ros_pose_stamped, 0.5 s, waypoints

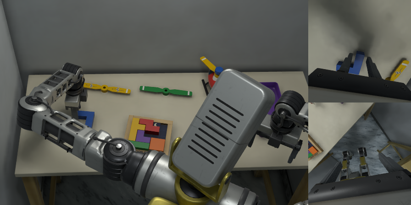R 313 -137 299, 0 0 -100, 0 -100 0, 110. L 344 564 33, 0 0 -100, 93 37 0, 41. Base. Camera -560 -125 1448, 59 25 -77, 44 -90 5
right_pose: {position: {x: 0.3129, y: -0.1374, z: 0.2990}, orientation: {x: 1.000, y: 0.000, z: 0.001, w: 0.000}}
right_gripper: {position: 0.1100}
left_pose: {position: {x: 0.3443, y: 0.5639, z: 0.0327}, orientation: {x: 0.560, y: 0.829, z: -0.001, w: 0.001}}
left_gripper: {position: 0.0414}
base: {forward: 0.0000, left: 0.0000, turn_left: 0.000}

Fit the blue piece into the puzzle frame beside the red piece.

right_pose: {position: {x: 0.3129, y: -0.1373, z: 0.2988}, orientation: {x: 1.000, y: 0.000, z: 0.000, w: 0.000}}
left_pose: {position: {x: 0.3443, y: 0.5639, z: 0.0247}, orientation: {x: 0.563, y: 0.826, z: 0.001, w: 0.001}}
left_gripper: {position: 0.0114}
base: {forward: -0.0004, left: 0.0000, turn_left: 0.000}
